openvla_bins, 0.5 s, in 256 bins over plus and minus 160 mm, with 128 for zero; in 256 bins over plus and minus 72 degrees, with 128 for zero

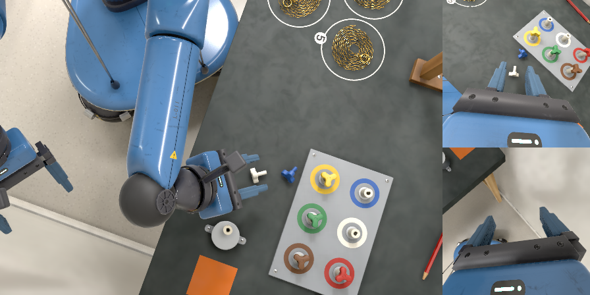R -284 82 667, 15 60 79, -78 56 -28, 94. L 54 46 746, 68 -10 73, 27 96 -12, 41. Camera 1608, 1 -12 -99

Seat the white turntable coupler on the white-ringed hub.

128 128 128 128 128 128 255 132 129 149 129 128 128 111
